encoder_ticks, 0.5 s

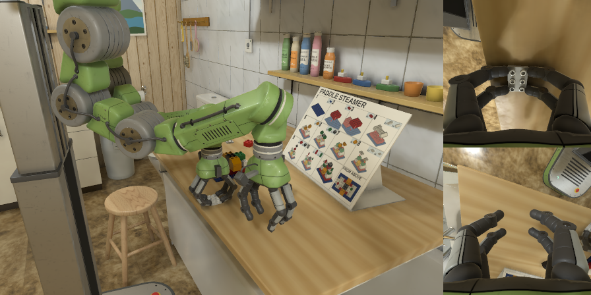R joints 37 -24 79 57 120 148 -35, 393 -429 955, 0 0 -100, -47 88 0, 42, tips 19 -29 147, 18 29 147, -18 29 146, -18 -29 146. L joints -55 3 38 64 132 131 15, 342 -172 858, 0 0 -100, 99 13 0, 26, tips 18 22 129, 18 -20 129, -18 -21 130, -18 21 130. Torso joints 754. Base. Camera 132 -988 1360, 26 89 -36, 96 -29 -2
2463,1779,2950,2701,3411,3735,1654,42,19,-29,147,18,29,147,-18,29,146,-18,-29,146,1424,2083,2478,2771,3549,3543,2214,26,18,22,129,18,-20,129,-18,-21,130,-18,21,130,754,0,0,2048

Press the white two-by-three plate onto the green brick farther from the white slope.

2463,1779,2950,2702,3411,3735,1653,42,19,-30,147,18,29,147,-18,29,147,-18,-29,146,1424,2078,2498,2770,3529,3571,2198,11,18,17,127,18,-10,125,-18,-9,125,-18,10,125,754,0,0,2048
